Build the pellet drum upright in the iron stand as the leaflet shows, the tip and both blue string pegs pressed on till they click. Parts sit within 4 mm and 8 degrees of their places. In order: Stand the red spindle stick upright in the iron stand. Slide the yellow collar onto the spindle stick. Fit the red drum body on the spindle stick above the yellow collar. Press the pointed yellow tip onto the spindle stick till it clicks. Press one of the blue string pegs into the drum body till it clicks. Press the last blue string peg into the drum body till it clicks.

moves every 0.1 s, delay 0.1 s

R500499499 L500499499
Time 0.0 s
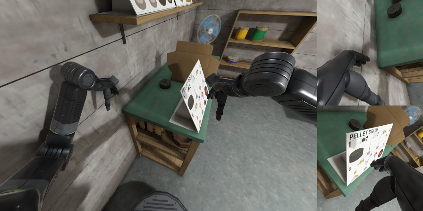C545 R557582329500600500506500600096t515488623i521606624m504606625r487607622l472604602e625560275 L444597355500600500494500400096t515512623i521394624m504394625r487393622l472396602e409605289 E504543

E491501
E468503
E435506
E402509
E377511
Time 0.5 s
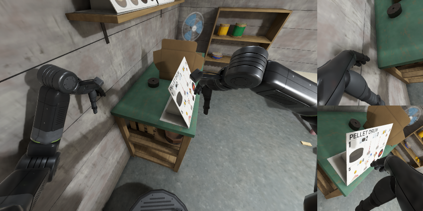C546 R541582336500600500490500600096t515488623i521606624m504606625r487607622l472604602e616560294 L424597345500600500510500400096t515512623i521394624m504394625r487393622l472396602e401605273 E494544

E365512
E367512
E382510
E411508
hold
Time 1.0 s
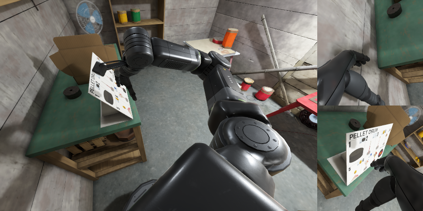C549 R464580337500600500430500571096t515488623i521606624m504606625r487607622l472604602e549559351 L368596271500600500570500429096t515512623i521394624m504394625r487393622l472396602e395604200 E455547

hold
hold
hold
hold
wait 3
B499496500
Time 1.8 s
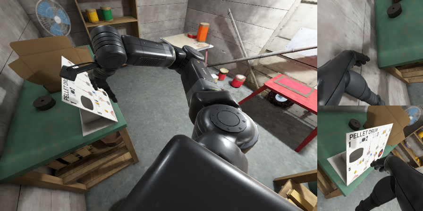C549 R451580331500600500421500562096t515488623i521606624m504606625r487607622l472604602e533559356 L364596253500600500579500438096t515512623i521394624m504394625r487393622l472396602e399604187 E448548

B497489500
B494480500
B492473500
B490466500
B488459500
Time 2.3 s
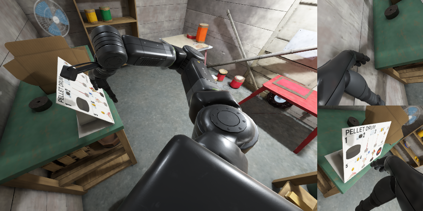C549 R451580332500600500421500562096t515488623i521606624m504606625r487607622l472604602e535559357 L365596254501600500579500438096t515512623i521394624m504394625r487393622l472396602e400604188 E448548

B486453500
B485448500
B484444500
B482440501
B481437501
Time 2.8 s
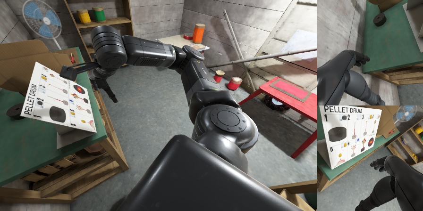C549 R451580332500600500421500562096t515488623i521606624m504606625r487607622l472604602e536559359 L364596253500600500579500438096t515512623i521394624m504394625r487393622l472396602e402604189 E448548

B481434500
B481433500
B480432500
B480433500
B481434500
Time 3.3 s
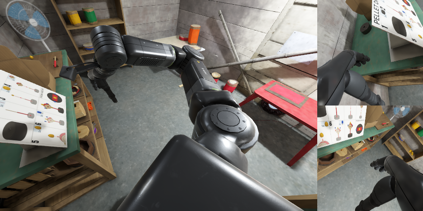C549 R451580331500600500421500562096t515488623i521606624m504606625r487607622l472604602e533559356 L364596253500600500579500438096t515512623i521394624m504394625r487393622l472396602e399604187 E448548

B482437500
B482441500
B483444500
B485448501
B487454500
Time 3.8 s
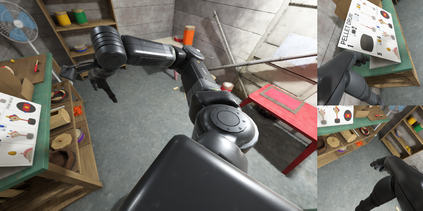C549 R451580331500600500421500562096t515488623i521606624m504606625r487607622l472604602e535559358 L364596253500600500579500438096t515512623i521394624m504394625r487393622l472396602e401604188 E448548

B488459500
B490467500
B492474500
B495482500
B497489500
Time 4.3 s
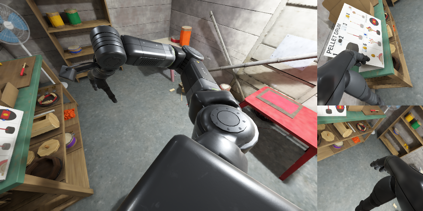C549 R450580331500600500421500562096t515488623i521606624m504606625r487607622l472604602e532558356 L363595253500600500579500438096t515512623i521394624m504394625r487393622l472396602e398604186 E448548

hold
B503498500
B508497500
B512494500
B517492500
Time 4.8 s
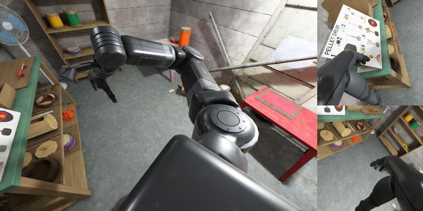C549 R450580332500600500421500562096t515488623i521606624m504606625r487607622l472604602e533559357 L364596253500600500579500438096t515512623i521394624m504394625r487393622l472396602e399604188 E448548

B521489500
B526487500
B530484500
B534482500
B538481501
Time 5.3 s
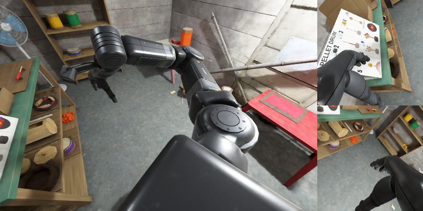C549 R451580332500600500421500562096t515488623i521606624m504606625r487607622l472604602e533559357 L364595254500600500579500438096t515512623i521394624m504394625r487393622l472396602e399604188 E448548

B542479501
B545477500
B549475500
B552474500
B555472500
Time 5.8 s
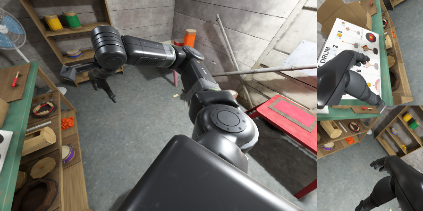C549 R451580332500600500421500562096t515488623i521606624m504606625r487607622l472604602e533559357 L364596253500600500579500438096t515512623i521394624m504394625r487393622l472396602e399604188 E448548

B557471500
B560469500
B562468500
B564468500
B565467500
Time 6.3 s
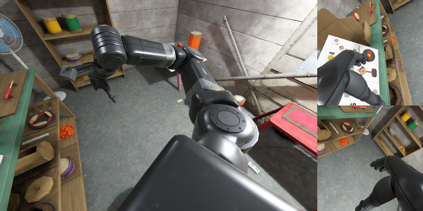C549 R451580332500600500421500562096t515488623i521606624m504606625r487607622l472604602e531559360 L364596253500600500579500438096t515512623i521394624m504394625r487393622l472396602e397604191 E448548

B565466500
B566466500
B567466500
B567466500
B567466501
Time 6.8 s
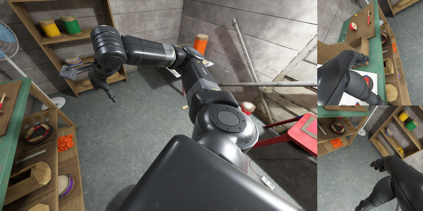C549 R451580331500600500421500562096t515488623i521606624m504606625r487607622l472604602e533559356 L364596253500600500579500438096t515512623i521394624m504394625r487393622l472396602e399604187 E448548

B567466501
B566466500
B565467500
B564468500
B562469500
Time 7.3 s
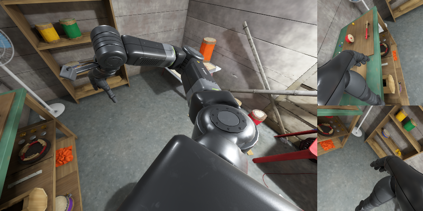C549 R451580331500600500421500562096t515488623i521606624m504606625r487607622l472604602e531559360 L364596253500600500579500438096t515512623i521394624m504394625r487393622l472396602e398604190 E448548

B559470500
B557471500
B555472500
B552473500
B548475500
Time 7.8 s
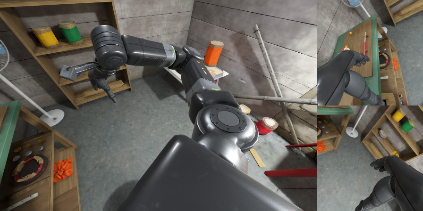C549 R451580331500600500421500562096t515488623i521606624m504606625r487607622l472604602e533558356 L364596253500600500579500438096t515512623i521394624m504394625r487393622l472396602e399604187 E448548

B544477500
B542479500
B538481500
B534483500
B529485501
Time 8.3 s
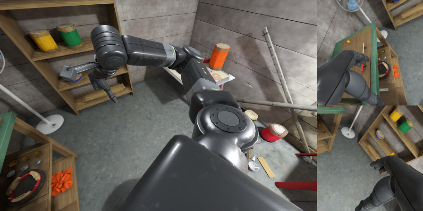C549 R451580331500600500421500562096t515488623i521606624m504606625r487607622l472604602e533558356 L364596253500600500579500438096t515512623i521394624m504394625r487393622l472396602e399604186 E448548

B526487501
B521489500
B516491499
B511494500
B507497500
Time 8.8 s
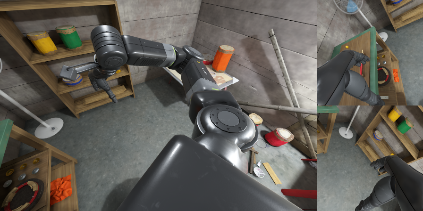C549 R451580331500600500421500562096t515488623i521606624m504606625r487607622l472604602e534558356 L364596253500600500579500438096t515512623i521394624m504394625r487393622l472396602e399604186 E448548

hold
hold
hold
hold
hold
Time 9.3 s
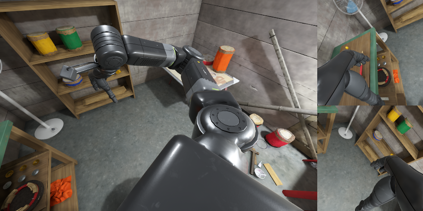C549 R451580331500600500421500562096t515488623i521606624m504606625r487607622l472604602e533558357 L364596253500600500579500438096t515512623i521394624m504394625r487393622l472396602e399604187 E448548

E501499
E514498
E537496
E567493
E597490
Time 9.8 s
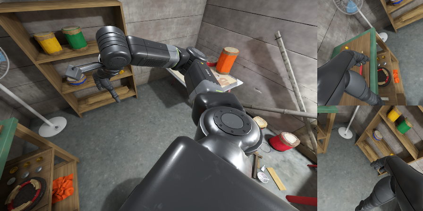C549 R456580334500600500425500566096t515488623i521606624m504606625r487607622l472604602e540559354 L365596260500600500575500434096t515512623i521394624m504394625r487393622l472396602e397604192 E451548

E624488
E645486
E660484
E667483
E666483
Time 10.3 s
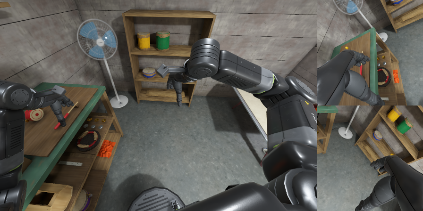C546 R529582340500600500480500598096t515488623i521606624m504606625r487607622l472604602e608560305 L413597336500600500520500402096t515512623i521394624m504394625r487393622l472396602e397605263 E489544

E658484
E643486
E621488
E594491
E561494
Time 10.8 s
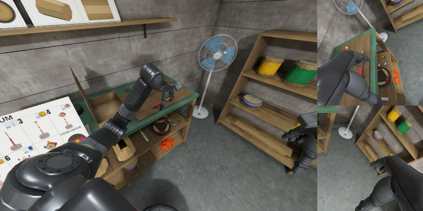C541 R603584283500600500558500581096t515488623i521606624m504606625r487607622l472604602e631562202 L521599366500600500442500419096t515512623i521394624m504394625r487393622l472396602e456607328 E536539

hold
hold
hold
hold
hold
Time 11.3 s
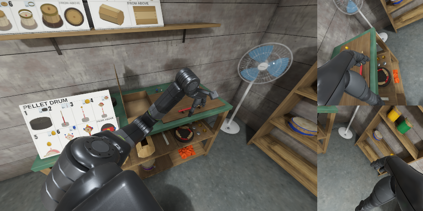C539 R612584261500600500574500567096t515488623i521606624m504606625r487607622l472604602e623562175 L549600359500600500426500433096t515512623i521394624m504394625r487393622l472396602e478608335 E548538

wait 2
B503500500
B512499501
B524498502
B536496502
B546495503
